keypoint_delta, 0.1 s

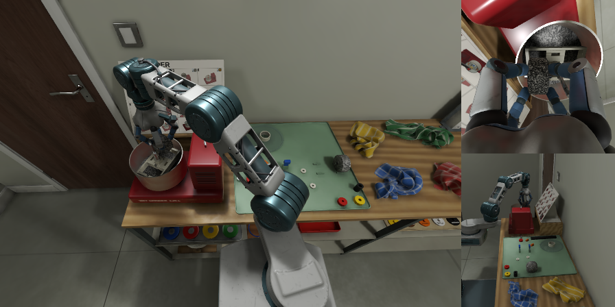R -267 544 495, 0 100 0, -94 0 -35, 53, tips 0 -36 156, 37 0 157, 0 36 156, -36 0 157. Base. Camera 774, 0 79 62, 100 0 0

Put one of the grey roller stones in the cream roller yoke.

R501504499486500496513500507t500519492i468500485m500468485r532500485 B500500500
